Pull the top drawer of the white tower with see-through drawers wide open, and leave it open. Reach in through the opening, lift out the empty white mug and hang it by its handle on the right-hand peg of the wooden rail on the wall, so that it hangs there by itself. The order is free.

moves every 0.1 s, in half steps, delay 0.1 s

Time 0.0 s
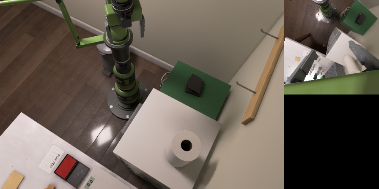C566 R485657375500600500597500525104

hold
R495514493505498496500
R488534485511496490495
R480558475517496483500
R478574468521494477500
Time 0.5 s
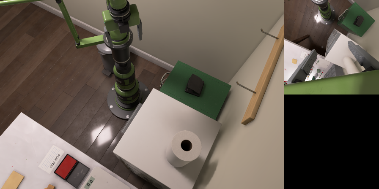C566 R484661373505600505596494526099

R477584466524494472500
R477588466523494470495
R478588468521494469500
R478590470521494469497
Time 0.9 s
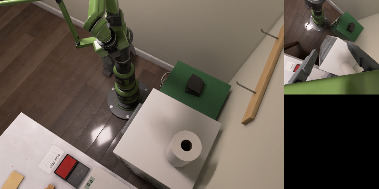C566 R479678366523595522592471527094

R476592470520494467500
R474592471518496468497
R474594471515498467500
R473596474515498467497
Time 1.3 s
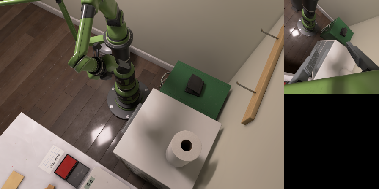C566 R474697360543583536581447525088

R474594475514498469500
R475596477512498468497
R479598478511498466500
R482598479509500467496
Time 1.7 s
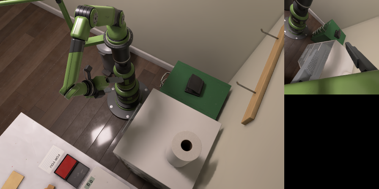C566 R469717355560567544566427520082

R489600481509502467500
R496598482508504465500
R505596483508506463500
R515592484506510464495
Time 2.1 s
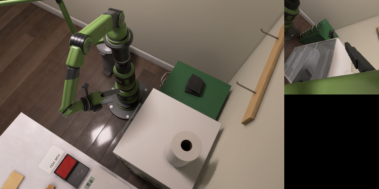C566 R467737352575546547546412513078

R528584483504512464500
R540578481504514464497
R556568479505514466500
R575556477504514471500
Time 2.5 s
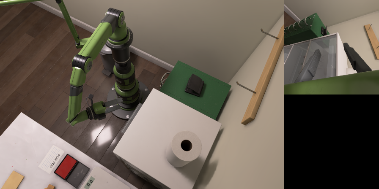C566 R474753348588523542522403507071

R578538480503512478500
R568520483
R557508486
R549502488500502500500
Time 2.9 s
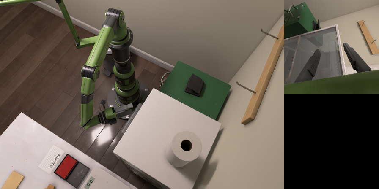C566 R488760344593511536510401504071

R533502492
hold
R502500499
hold
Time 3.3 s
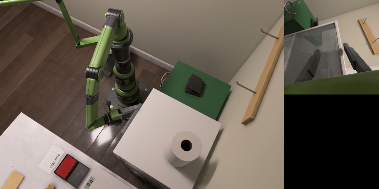C566 R494761343593510536510401504071

hold
R500504500500500500472
R502506499500500500460
R502506499500500500460
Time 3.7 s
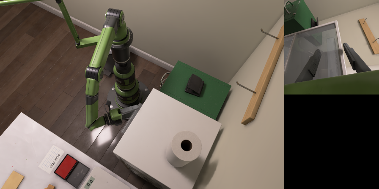C566 R494761343593510536510401504064

R502502499500500500460
R500500500500500500460
R500500500500500500470
hold
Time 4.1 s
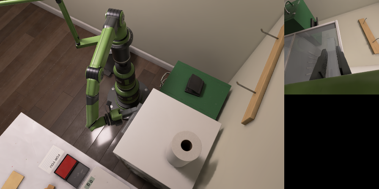C566 R494761343593510536509400503026

R494502502
R479502512
R458502524
R433504537
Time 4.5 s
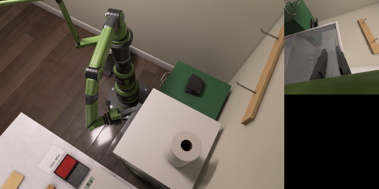C566 R492761344593509536509400503026

R415504548
R404504557
R400504558
R402504557
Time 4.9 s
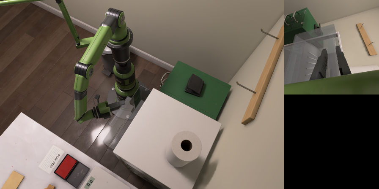C566 R474761355593508536508400503026

R400504558
R400504558
R400504558
R400504558
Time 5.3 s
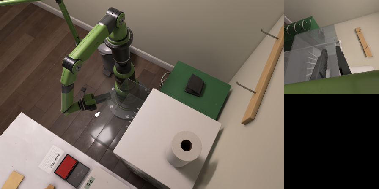C566 R457761365593508536508400503026

R400504558
R405504556
R412504551
R430504541
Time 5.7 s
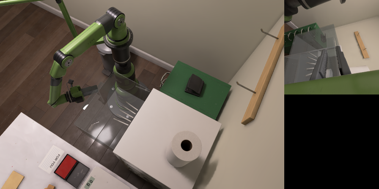C566 R436761378593508536507400503026

R449504529
R471504515
R486504507
hold
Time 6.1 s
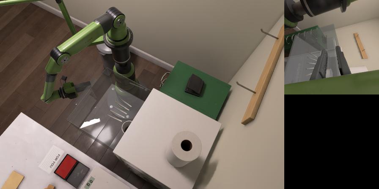C566 R430761381593508536507400503026

hold
hold
R494504502498500505534
hold
R496504499498500505500
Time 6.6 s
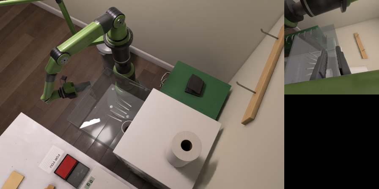C566 R430761381593508536508400503027

hold
hold
hold
R492500496498500505500
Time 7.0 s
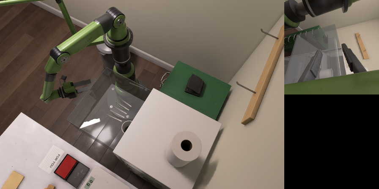C566 R430762381593510536510401504060

R478502493495500515500
R462504490491500522500
R450504486488500530500
R447496483485498533500
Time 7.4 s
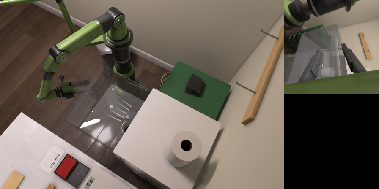C566 R426762380591520535518402507060

R448478481478496534500
R460464483474490529496
R468452482470486524500
R482450479471484519495
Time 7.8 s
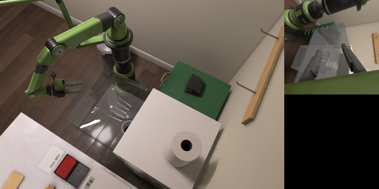C566 R415757376582547533540412524059

R492450477470484517500
R505454473469482515500
R516460469469480514500
R530468461467480510496
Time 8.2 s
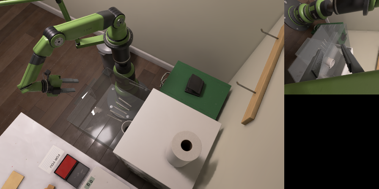C566 R414749372573561531546423544055

R542476457467480508500
R555488452467480504497
R566498448466480500500
R576512445465480498497
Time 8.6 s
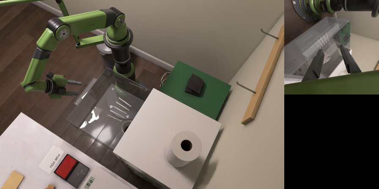C566 R421744364565572526542439567048

R581522443466482495500
R587532440466482493497
R591542441465482492500
R588548444466482493496
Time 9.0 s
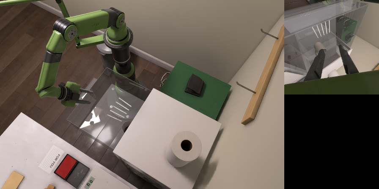C566 R438748352564575517530456585042

R589556446466482495500
R586560449466482495497
R585568452467480497500
R580574456466480500497
